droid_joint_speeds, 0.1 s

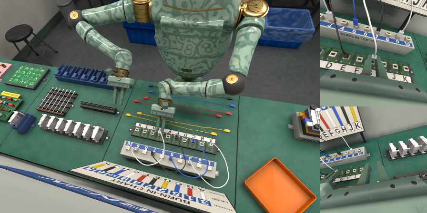R joints 103 70 -122 140 33 -76 117, 472 -275 167, 82 1 -57, 1 -100 0, 20. L joints 80 0 -109 90 50 -102 140, 525 -60 65, 81 0 -58, 0 -100 0, 13. Torso joints 343. Base. Camera 812 88 818, -47 -21 -86, -26 96 -9

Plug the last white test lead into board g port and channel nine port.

[0.00, 0.00, 0.00, 0.00, 0.00, 0.00, 0.00, 0.81, -0.06, -0.02, -0.04, -0.09, -0.09, 0.09, -0.02, 1.00, 0.000, 0.000, 0.000, 0.00]
